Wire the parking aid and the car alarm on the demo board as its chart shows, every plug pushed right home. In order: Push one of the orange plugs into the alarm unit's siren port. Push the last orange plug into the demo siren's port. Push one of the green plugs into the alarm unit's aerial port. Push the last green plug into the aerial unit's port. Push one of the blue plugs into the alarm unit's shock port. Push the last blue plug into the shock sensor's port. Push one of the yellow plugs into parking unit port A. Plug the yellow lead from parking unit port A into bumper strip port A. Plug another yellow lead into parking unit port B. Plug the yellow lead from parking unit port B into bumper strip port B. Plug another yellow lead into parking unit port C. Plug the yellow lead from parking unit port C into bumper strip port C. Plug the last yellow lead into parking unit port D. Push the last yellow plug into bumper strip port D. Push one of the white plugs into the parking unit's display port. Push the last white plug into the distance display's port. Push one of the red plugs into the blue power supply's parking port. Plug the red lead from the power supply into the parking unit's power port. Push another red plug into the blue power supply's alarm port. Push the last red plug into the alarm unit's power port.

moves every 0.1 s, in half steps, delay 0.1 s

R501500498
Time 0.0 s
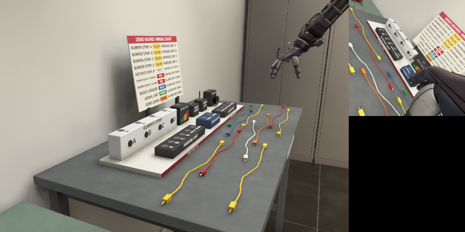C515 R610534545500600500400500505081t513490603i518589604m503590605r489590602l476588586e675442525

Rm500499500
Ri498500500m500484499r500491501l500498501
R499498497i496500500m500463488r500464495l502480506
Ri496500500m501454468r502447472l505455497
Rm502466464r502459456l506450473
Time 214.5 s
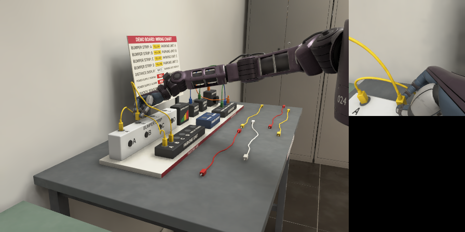C515 R467562504467565431410501544003t512527605i513547606m505538552r491536547l481535543e566523507

hold
R501500496t502518494i503482493m500500501
Rt502520493i503481492
R501502496i503480491
R501504496
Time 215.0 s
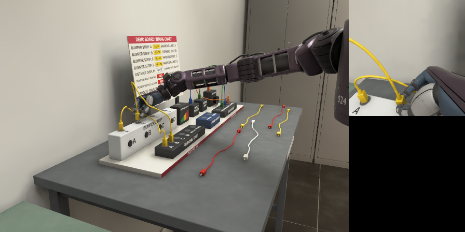C515 R467562504467565431410501544002t512527605i516547606m505538553r491536547l481535543e566523507

R502506494t503521492i502478490
R502508494t503525489i504475487
R501510496t504529487i506472484
R501510496t505532484i507468481
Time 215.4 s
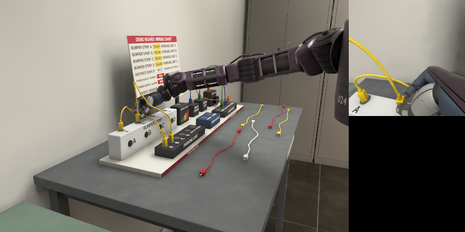C515 R467563504467565431410501544002t512528604i513547606m505538553r491536547l481535543e566523507

R501514496t506535482i508466478
R501516496t506538478i508463474
R502518494
R502520494i508463474
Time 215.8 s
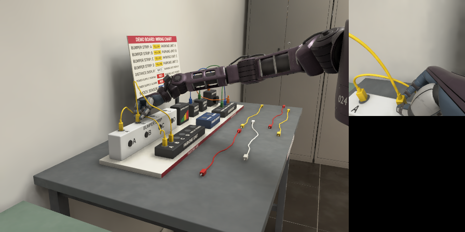C515 R467564504467564431410501544001t512528604i514547606m505538553r491536547l481535543e566524507

R500522494
R499518496
R500516494
R500516494
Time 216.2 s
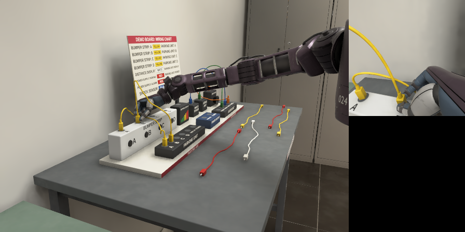C515 R467565504466564431410500544001t513530604i514548606m505538553r491536547l481535543e566525506

hold
hold
R499504496t505533482i507465477r500500501
R501496496500500500500t502517493i503481491m500500502r500500503l501499503
R501494496t500497499i499503498m500499505r500498506l501497504
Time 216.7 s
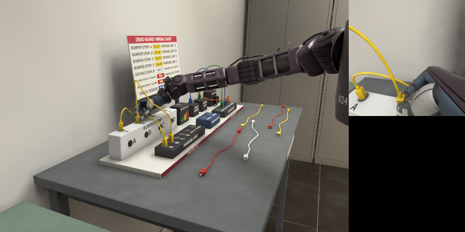C515 R467565504467564431410501544001t512529604i514548606m505538553r491536547l481535543e566525506

R501496496t500490500i499511499m500499505r500498507l500499503
R501496498t501489501i499512500l500500502
R502494501m500500502r500499503l500500501
R507482511t501498500i500503500m500500502l501500501
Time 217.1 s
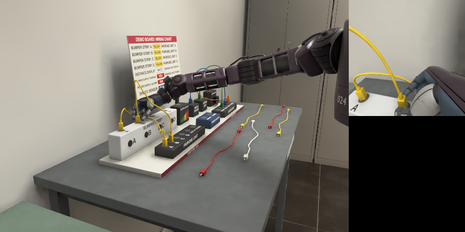C515 R467565504466564431410500544013t512521604i513557605m506537558r491534554l482533547e566525507

R514466521i500501500m500500502r500500501l501500501
R527444528t500501500m500500503l500500501
R539434528504496499500l500500501
R556444516511486499500i500499500l500500502
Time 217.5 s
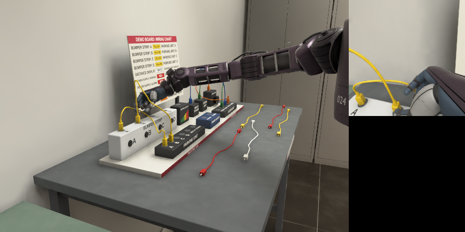C515 R471557509466564431410500544017t513519604i513560605m506537562r491534556l482533548e569521509

R566466503520478498500
R574480493524474497500
R575484489526472498500
R576488487524470497500
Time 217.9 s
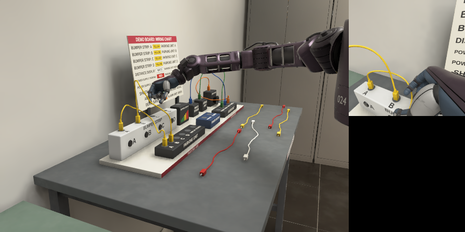C515 R485550510477574437405496530016t513519604i513560605m506537562r491534556l482533550e580513515

R574492486524470497500
R573494482525470495500
R573496477527470496500
R572498473526470498500
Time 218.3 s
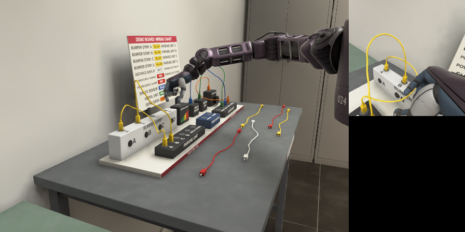C515 R498549508489584446401494512016t513519604i513560605m506537562r491534556l482533550e591504518

R569500468524470497500e546468502
R568504459525470495500
R566508454524472497500
R562512447522474497500
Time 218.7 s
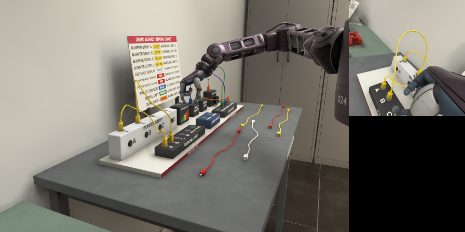C515 R515550501501593463401496488016t513519604i513560605m506537562r491534556l482533550e601496519

R560514440520478498500
R561518429511486497500
R565522424
R557522430
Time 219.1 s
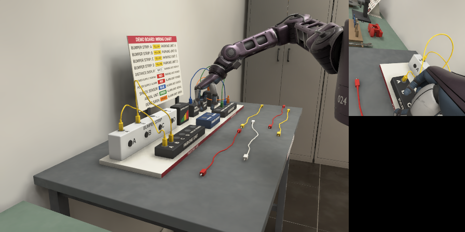C515 R528553489506597475403500475016t513519604i513560605m506537562r491534556l482533550e608489517

R546518442
R526510464
hold
hold
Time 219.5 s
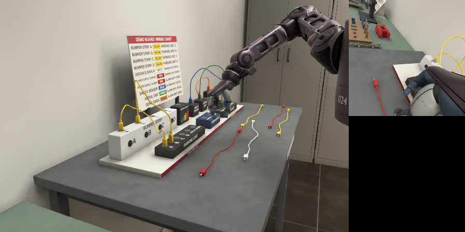C515 R536556479506597475403500475016t513519604i513560605m506537562r491534556l482533550e611483515

R499500497
hold
B499499500
B495494500
B490488500
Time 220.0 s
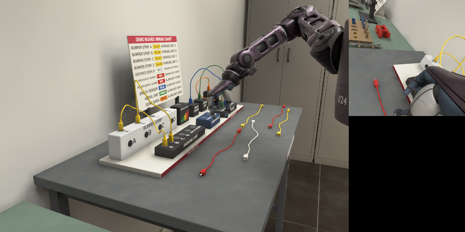C515 R536556479507596474403500475016t513519604i513560605m506537562r491534556l482533550e611483516

B485482500
B480476500
B476470500
B472465500
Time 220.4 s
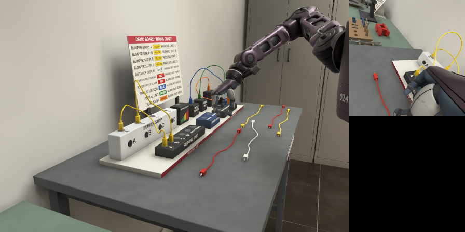C515 R541556486507596474403500475016t513519604i513560605m506537562r491534556l482533550e617483524

B468460500
B464456500
B461453500
B459450500
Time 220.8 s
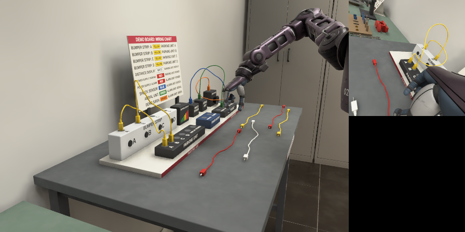C515 R552556502507596474403500475016t513519604i513560605m506537562r491534556l482533550e629483542

B458447500
B457446500
B456446500
B456446500
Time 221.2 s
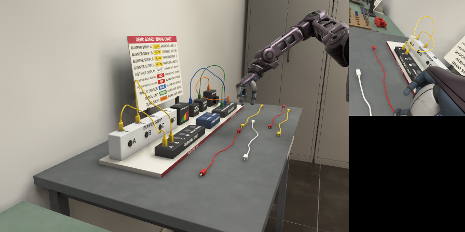C515 R571556530507596474403500475016t513519604i513560605m506537562r491534556l482533550e646483566

B456446500
B458449500
B460451500
B462453500
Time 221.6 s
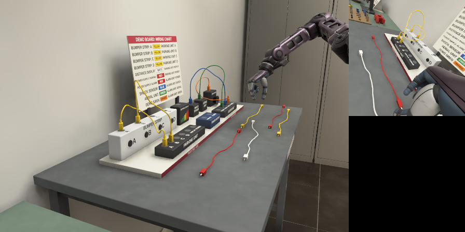C515 R589556555506596474403500475016t513519604i513560605m506537562r491534556l482533550e663483590

B465457500
B468460500
B472466500
B476471500
